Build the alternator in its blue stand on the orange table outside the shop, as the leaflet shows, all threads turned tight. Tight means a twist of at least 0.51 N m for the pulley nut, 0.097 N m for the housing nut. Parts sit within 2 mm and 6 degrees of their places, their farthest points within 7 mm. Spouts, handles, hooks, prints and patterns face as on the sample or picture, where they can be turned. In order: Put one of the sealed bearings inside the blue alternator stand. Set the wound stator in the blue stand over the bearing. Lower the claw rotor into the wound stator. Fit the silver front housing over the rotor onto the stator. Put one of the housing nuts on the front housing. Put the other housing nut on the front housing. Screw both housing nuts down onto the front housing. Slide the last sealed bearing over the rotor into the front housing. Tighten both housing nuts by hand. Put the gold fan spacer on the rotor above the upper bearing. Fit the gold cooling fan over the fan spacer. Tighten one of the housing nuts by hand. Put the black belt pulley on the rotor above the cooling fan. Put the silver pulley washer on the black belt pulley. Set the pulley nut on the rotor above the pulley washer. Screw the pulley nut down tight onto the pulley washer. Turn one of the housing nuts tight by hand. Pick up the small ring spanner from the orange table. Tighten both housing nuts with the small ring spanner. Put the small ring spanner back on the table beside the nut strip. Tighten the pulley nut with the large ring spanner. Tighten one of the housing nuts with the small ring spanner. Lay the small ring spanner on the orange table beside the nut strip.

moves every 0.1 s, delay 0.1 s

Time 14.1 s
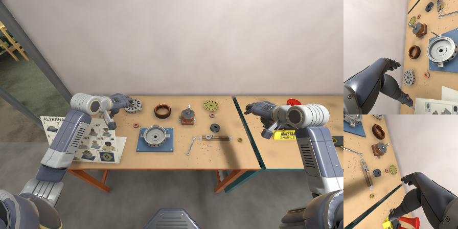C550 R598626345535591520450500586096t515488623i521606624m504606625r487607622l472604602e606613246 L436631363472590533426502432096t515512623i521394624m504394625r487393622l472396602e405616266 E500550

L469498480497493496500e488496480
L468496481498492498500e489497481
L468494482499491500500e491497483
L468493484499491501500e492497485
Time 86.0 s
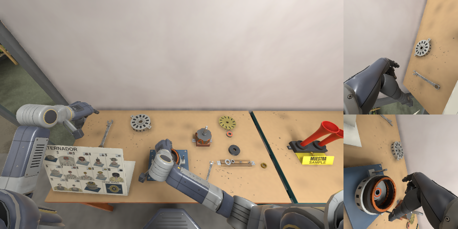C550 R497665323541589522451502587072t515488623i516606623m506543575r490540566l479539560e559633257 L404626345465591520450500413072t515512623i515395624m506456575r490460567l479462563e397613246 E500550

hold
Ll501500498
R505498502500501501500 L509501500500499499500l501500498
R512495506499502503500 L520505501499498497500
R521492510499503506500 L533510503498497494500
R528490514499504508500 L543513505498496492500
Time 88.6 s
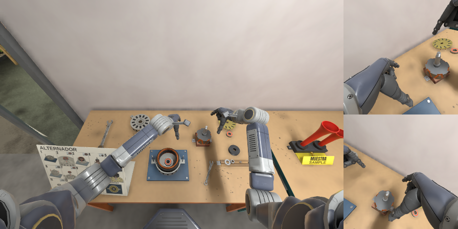C550 R561653361469595500490496599072t515488623i516606623m506543575r490540566l479539560e573629262 L513662358530595500489504401072t515512623i515395624m506456575r490460566l479461560e436623279 E500550

R501537499498504509500 L546516505498494490500
R500535498498505508500 L544516505498494490500
R500528499499504507500 L534517503499496491500
R499520498499503505500 L520517502500497494500e516494507
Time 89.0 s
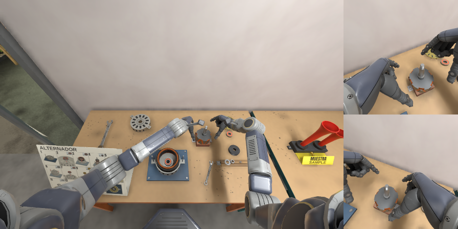C550 R562668362456590500498499600072t515488623i516606623m506543575r490540566l479539560e571630260 L534669361543590499497501400072t515512623i515395624m506456575r490460566l479461560e449620285 E500550

R500510498 L508512501500498497500e509496505
hold
R499499499
hold
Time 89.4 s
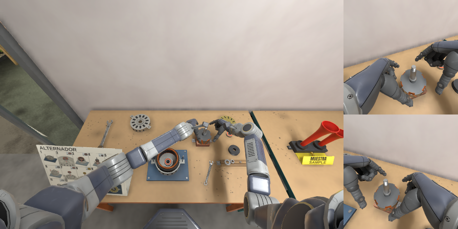C550 R561674361451587500500500600072t515488623i516606623m506543575r490540566l479539560e571630259 L540674362548587500500500400072t515512623i515395624m506456575r490460566l479461560e453619287 E500550

hold
hold
R498499499
R497499500 L497499499
L497499499
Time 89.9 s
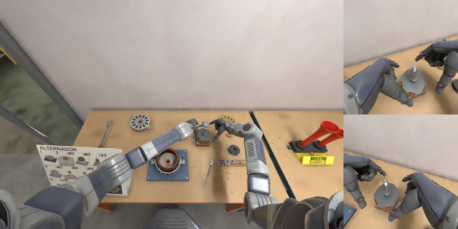C550 R561674362452588500500500600072t515488623i516606623m506543575r490540566l479539560e571630260 L540674362548588500500500400072t515512623i515395624m506456575r490460566l479461560e453619287 E500550

hold
hold
hold
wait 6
R490504499 L508505500
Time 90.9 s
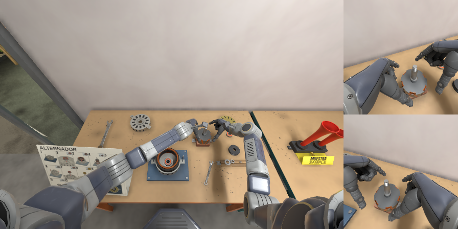C550 R561674362452588500500500600072t515488623i516606623m506543575r490540566l479539560e571630260 L540674362548588500500500400072t515512623i515395624m506456575r490460566l479461560e453619287 E500550

R482510499500499501500 L515511500500501500500
R483517499 L513516500
R491519499 L507518500
R495516499 L502516499
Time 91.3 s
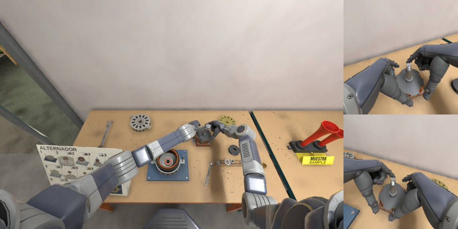C550 R555680362451587499499500600072t515488623i516606623m506543575r490540566l479539560e569631260 L545680362548588500499500400072t515512623i515395624m506456575r490460566l479461560e458617288 E500550

R498510499 L500510498
R499504499 L499504498
hold
hold
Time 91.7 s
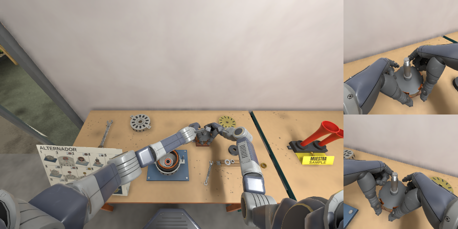C550 R555684362451587500499500600072t515488623i516606623m506543575r490540566l479539560e569631260 L545684362548588500499500400072t515512623i515395624m506456575r490460566l479461560e461617288 E500550

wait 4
Rt500503501i500492502 Lt500497501i500508502
Rt500505501i500489502 Lt500495501i500509501
Li500508501
Rt500506500i500494500 Lt500494501i500505500
Rt499506500i499500500 Lt500494500i500505500
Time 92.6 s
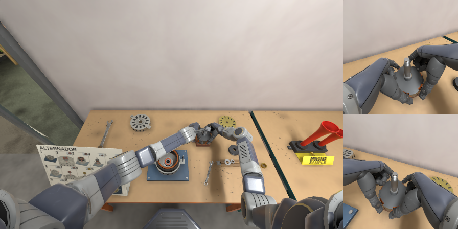C550 R555684362451587500499500600062t515492624i516596625m506543575r490540566l479539560e569631260 L545684362548588500499500400062t515508624i515404625m506456575r490460566l479461560e461617288 E500550

Rt500506500 Lt500495500i500505500
R499499498t500505501i500494501 Lt500496501i500504501
Rt501518502i501480501m500500497r500500498l500501498 Lt500482502i501518501m500500497r500500498l500500498
Rt501532500i502467499r500500497l501500497 Lt501468501i502532499r500500497l500500497
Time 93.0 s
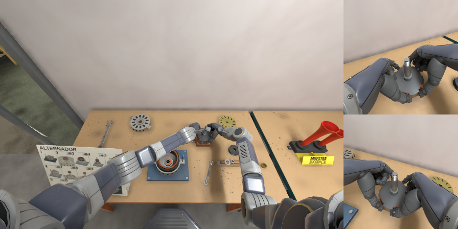C550 R555684362451587500499500600056t515498624i515595625m506543574r490540566l479539560e569631260 L545684362548588500499500400057t515504624i515407625m506456575r490460566l479461560e461617288 E500550

Rt502538498i503462497m500500497r500500497l501500497 Lt502463499i503537496m500500497r500500497l501500497
Rm500500497r500500497l501500497 Lt502463499m500500497r500500497l501500497
Rm500500497r500500497 Lm500500497r500500497
Rm500500497r500500497l500500498 Lm500500497r500500497l500500497
